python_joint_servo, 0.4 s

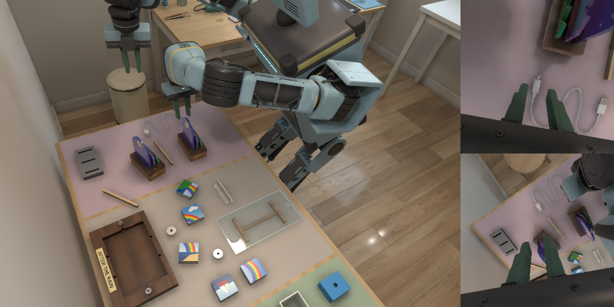R joints 145 5 -101 58 -62 98 -28, 570 -28 282, 0 1 -100, -99 17 0, 20. L joints 130 -6 -109 86 -74 84 6, 423 -56 53, -3 22 -98, 99 16 0, 29. Torso joints 401. Base. Camera 638 787 813, -30 -60 -74, -93 36 9
right.servo_j([2.529, 0.088, -1.760, 1.009, -1.085, 1.704, -0.493])
right.gripper.move(0.020)
left.servo_j([2.271, -0.100, -1.898, 1.504, -1.286, 1.467, 0.113])
left.gripper.move(0.029)
torso.move(0.401)
base.move(0.000, 0.000, 0.000)

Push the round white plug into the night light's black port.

left.servo_j([2.212, -0.111, -1.939, 1.489, -1.336, 1.416, 0.119])
